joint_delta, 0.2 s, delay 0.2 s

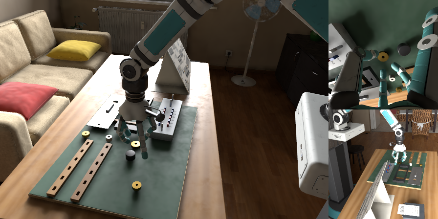R joints -3 47 95 0 38 -20, 626 33 54, 0 0 -100, 92 40 0, 45, tips 0 -31 147, 113 -36 129, 18 24 147, -18 25 147, -111 -36 131. Torso joints 738. Base. Camera 300 638 591, 30 -79 -53, -92 -38 5

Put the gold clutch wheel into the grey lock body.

R501511497501491498499t500501500i500500501m499499500r500500500l498499498
